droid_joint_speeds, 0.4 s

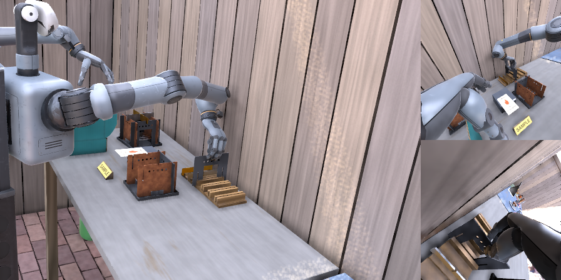R joints 97 40 -118 43 -80 103 -70, 620 -298 125, -27 0 -96, -20 -98 5, 6, tips 17 36 124, 25 59 125, 6 59 124, -14 58 121. L joints -31 106 56 132 133 -53 21, 419 164 331, -21 -41 -89, -86 51 -4, 96, tips 17 13 122, 29 -106 123, 6 -107 125, -18 -107 121. Torso joints 659. Camera -645 -1295 751, 74 59 -33, 65 -75 10

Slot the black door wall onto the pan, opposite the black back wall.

[-0.01, 0.00, 0.01, -0.01, 0.01, -0.01, -0.01, 1.00, 0.000, 0.007, 0.000, -0.001, -0.005, -0.001, 0.000, -0.008, 0.000, 0.001, -0.015, 0.000, 0.00, 0.01, 0.00, 0.00, 0.00, 0.00, 0.00, 0.00, 0.000, 0.000, 0.000, 0.000, 0.000, 0.000, 0.000, 0.000, 0.000, 0.000, 0.000, 0.000, 0.000]
